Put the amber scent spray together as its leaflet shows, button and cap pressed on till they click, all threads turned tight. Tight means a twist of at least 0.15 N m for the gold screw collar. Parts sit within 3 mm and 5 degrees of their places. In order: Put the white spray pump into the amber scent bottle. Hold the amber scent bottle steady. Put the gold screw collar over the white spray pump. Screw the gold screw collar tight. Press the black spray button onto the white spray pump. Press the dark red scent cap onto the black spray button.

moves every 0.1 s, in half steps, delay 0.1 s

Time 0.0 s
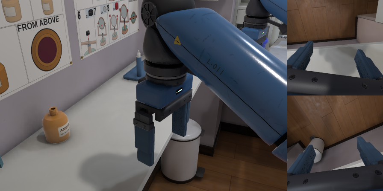C527 R582573439500600500437500423094e624537375 L508573342500600500437500422094e557539284

hold
R492490500501500502500 L500500500501506502500
R477476502503500505460 L498500501503514505500
R451458506508502508460 L497500503505530512500
R425442509513502514460 L495498505507550520500
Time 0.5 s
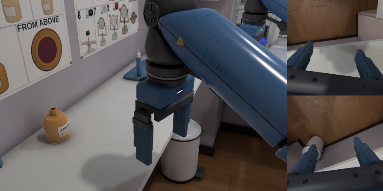C527 R576568440496600503436500423066e621536376 L507573342495600503428498431094e558540282

R404436512514502518470 L492498506508564527500
R391438513516502519500 L492498506507570531500
R398452513516502519500 L492498506504570534500
R415470511514502518500 L490498508499570537500
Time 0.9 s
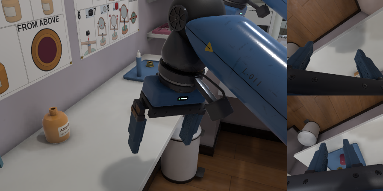C527 R554555443483597515435501424036e612531380 L505573344477596514405481475094e565542275

R440486507509502513500 L492496508496570540500
R466494505506502508500 L494496509493570544500
R485498502 L492496506488566545500
L492494506484564545500
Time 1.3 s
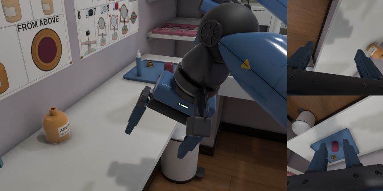C527 R544553444477595520434500425036e609530380 L503572345458587526417451527094e572544267

R500500500 L492494506481562549500
L492494508479558550500
L494494509476556552500
L494494507473554555500
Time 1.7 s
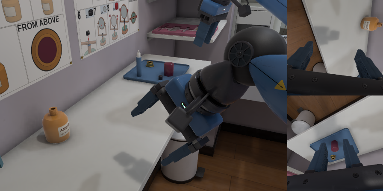C527 R544553444477595520434500425036e609530380 L502571347441572536462436566094e577544259

L495494505471550556500
L493494504469546556500
L494494507465542557500
L495494505464538561500
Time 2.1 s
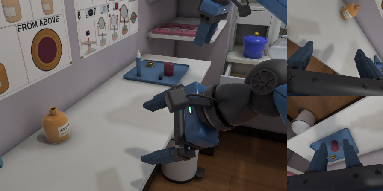C527 R544553444477595520434500425036e609530380 L500569349428554544516451586094e580544252

L495502505464534559500
L495516505463528556500
L495528503469522548500
L499536502479514534500
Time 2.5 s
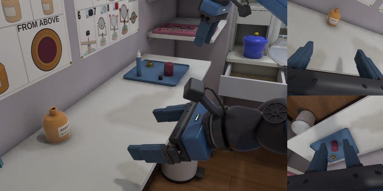C527 R544553444477595520434500425036e609530380 L499573350420534550549490586094e581543249

L499528502486508521500
L499512502
L500504500499500502500
hold
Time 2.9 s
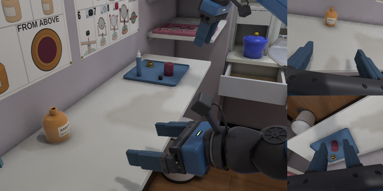C527 R544553444477595520434500425036e609530380 L499577350419529551553500585094e581543250

hold
hold
B502500501
B506498503
B511496505
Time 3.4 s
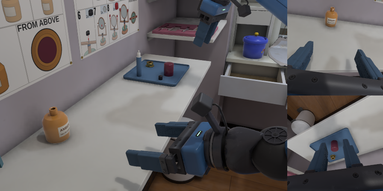C527 R543553445477595520434500424036e608530381 L498576350419529550553500585094e580543251

B517495507
L497502503 B522494510
B527492512
B530491513
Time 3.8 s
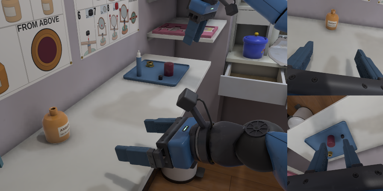C527 R533553450476595520437500423036e599530389 L491576354417529548550500587094e576543257

B532491515
B534491516
B534491515
B534490515
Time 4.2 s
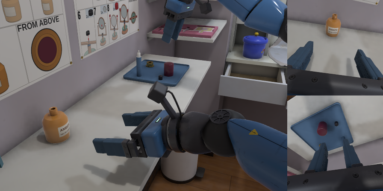C527 R516553459476595518440500420036e586530400 L479577361415529544546500589094e569543268

B532490515
B530491514
B527493512
B523494510
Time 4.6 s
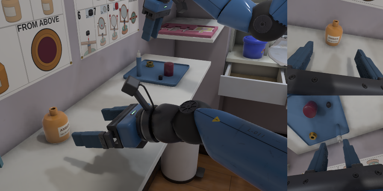C527 R501553466475595517444500417036e573530410 L467577366413529540542500591094e561543277

B518495508
B512496506
B507498504
hold
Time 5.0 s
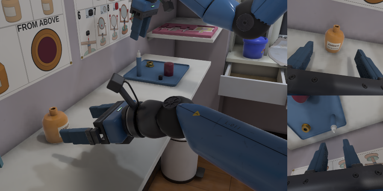C527 R494553468475595517446500416036e567530414 L462577368413529538540500592094e558543281

hold
hold
hold
hold
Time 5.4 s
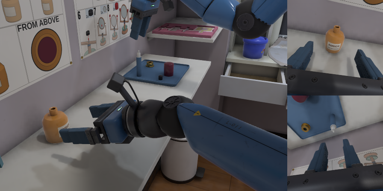C527 R494553468474595517446500416036e567530414 L463576368412529538540500592094e558543281

hold
R502514499 L489502501
R505526497 L483504504
R505530495 L487504503
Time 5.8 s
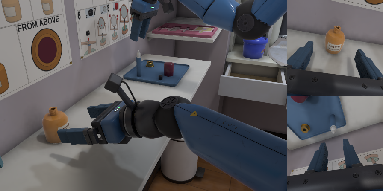C527 R494556468475595517446500416036e568530413 L460577368412529538540500592094e557543282

R505526497 L492502500500502500500
R504516499
L500500500
hold
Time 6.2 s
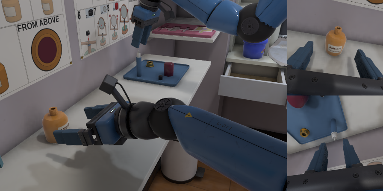C527 R495560467475595517446500416036e570532412 L459578368413529539541500591094e557544283

hold
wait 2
R498516499 L486504507
R498534499 L467510514
R498540499 L448516524
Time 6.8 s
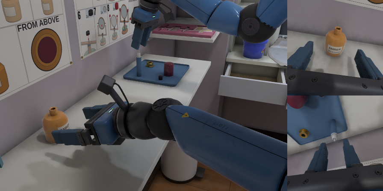C527 R495563467474595517446500416036e570532411 L456579370413529539541500591094e555544286

R498536501499500502500 L439522528
R499524502 L446520523
R502510501 L461514517
L479506511
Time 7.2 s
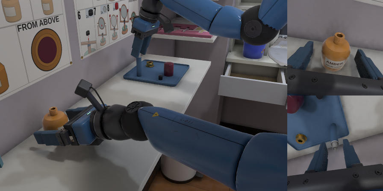C527 R495569468474595517446500416036e571533410 L444583375413529539541500591094e547544295

L493500502
R501498498 L500500500
hold
L500500500
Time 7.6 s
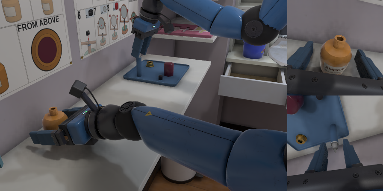C527 R495569467474595517446500416036e572533410 L443583376413529539541500591094e546544296

R500500500500500500464 L500500500500498500460
L500500500500498500460
L500498500500500500460
R500498500 L501498498
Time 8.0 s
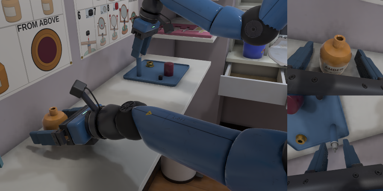C527 R495569467474595517446500416030e572533410 L443583376413529539540500591094e546544296

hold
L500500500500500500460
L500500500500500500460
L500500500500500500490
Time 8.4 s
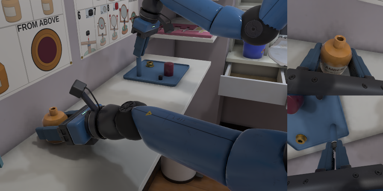C527 R495569467474595517446500416010e571533410 L443583376413529539541500591059e546544296

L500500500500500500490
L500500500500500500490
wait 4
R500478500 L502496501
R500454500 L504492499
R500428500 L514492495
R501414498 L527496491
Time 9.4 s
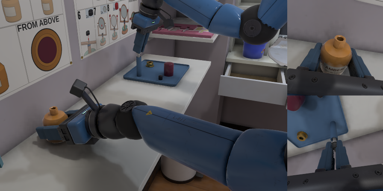C527 R495562468474595517446500416011e570532412 L444583376413530539540500591059e547544295

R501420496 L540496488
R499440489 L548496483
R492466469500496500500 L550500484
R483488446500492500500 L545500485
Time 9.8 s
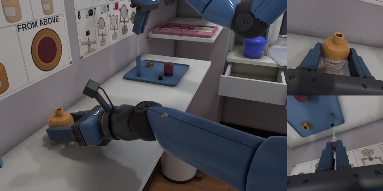C527 R494547466473595517446500416010e566529413 L453582373413529539541500591060e553544288

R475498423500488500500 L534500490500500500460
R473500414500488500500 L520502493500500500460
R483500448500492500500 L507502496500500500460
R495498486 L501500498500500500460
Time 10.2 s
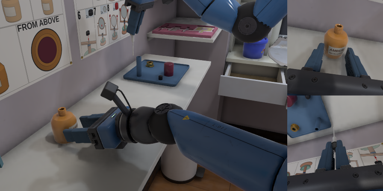C527 R489546449472595515453500412010e565531407 L460582370413529539540500591037e555544285

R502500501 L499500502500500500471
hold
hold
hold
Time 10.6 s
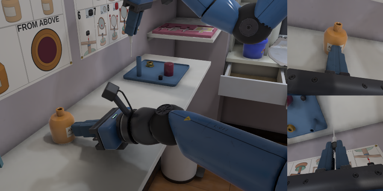C527 R489546449472595514453500412010e565531407 L460582371413529539540500591000e555544285

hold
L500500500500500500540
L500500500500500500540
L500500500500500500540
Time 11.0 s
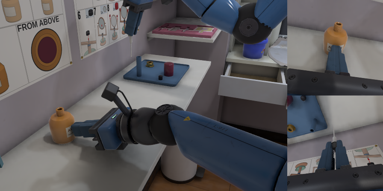C527 R489546449472595514453500412010e565531407 L459582371413529539540500591000e555544285

L500498500500500500540
L500498500500500500540
L500500500500500500540
L500500500500500500540
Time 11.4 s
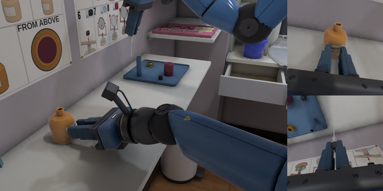C527 R489546449472595514453500412010e565531407 L459582371413529539540500591035e555544285

L500500500500500500540
L500500500500500500538
hold
hold
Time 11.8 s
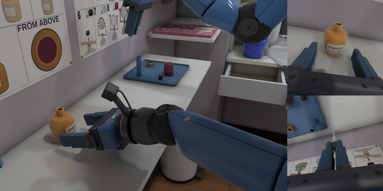C527 R489546449472595514453500412010e565531407 L459582371413529539540500591092e555544285

hold
L496500501
L482500506
L463500513
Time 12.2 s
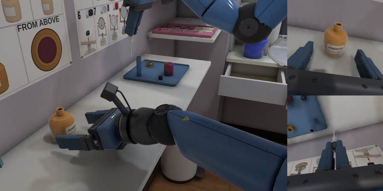C527 R489546449472595514453500412010e565531407 L458583371413529539540500591094e555544286

L449502520
L450504518
L466502512
L482500506
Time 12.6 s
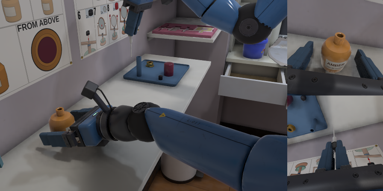C527 R489546449472595514453500412010e565531407 L448583375413529539540500591094e549544293

hold
hold
L502500501
L500500500500500500460
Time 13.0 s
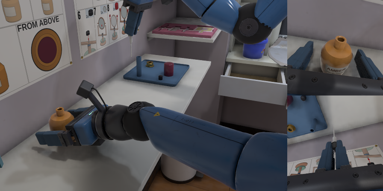C527 R489546449472595514453500412010e565531407 L447583375413529539540500591094e548544294

L500500500500500500460
L500500500500500500460
hold
L500498500500500500460
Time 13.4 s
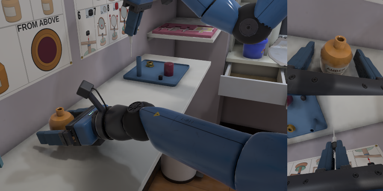C527 R489546449472595514453500412010e565531407 L447583375413529539541500591075e548544294

L500498500500500500460
L500500500500500500460
L500500500500500500490
L500500500500500500490
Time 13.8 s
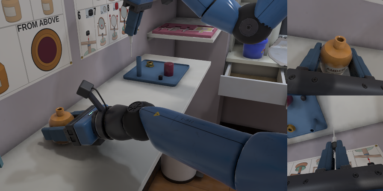C527 R489546449472595514453500412010e565531407 L447583375413529539540500591060e548544294

L500500500500500500490
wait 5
R495500486500498500500 L502496501
R492500469500496500500 L502492499
R484498444500492500500 L509492496
R477498422500488500500 L520496493
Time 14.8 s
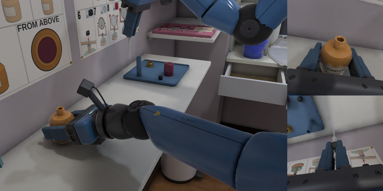C527 R487546442472595513457500410010e565532404 L448583375413530539540500591060e549544293

R471498404500486500500 L532496490
R469498397500486500500 L538496487
R469498395500486500500 L540496488
R469498397500484500500 L537498491
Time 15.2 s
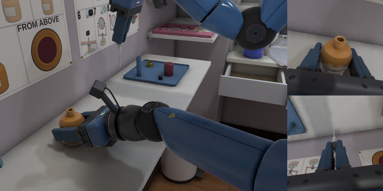C527 R480546420471595511466501406010e563532396 L456582372413530539540500591060e553544288

R467500396498484499500 L525500492
R467500396498484499500 L516502496
R467500396499484502500 L507504498
R468500394499484502500 L502504499
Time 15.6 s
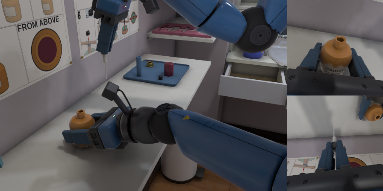C527 R472546397470595507478500402010e559531387 L460583371413529539540500591060e555544285

R469498397498486499500 L500502500
R470498401498486499500
R475500415500486500500
R480500435500490500500
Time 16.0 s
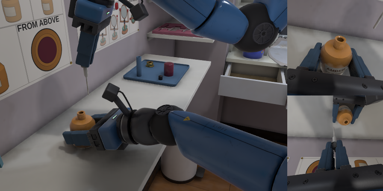C527 R466546375470595504489501401010e554527379 L460583371413529539540500591060e555544286

R488510460499494502500
R495518480
R500518494498498499500
R500512500
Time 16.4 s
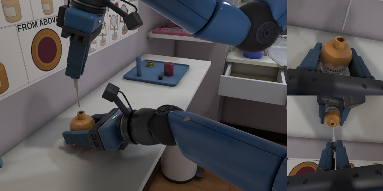C527 R464549369469595502492500400010e554527377 L460583371413529539541500591060e555544285

R499506502500500500500
R500502500
hold
hold
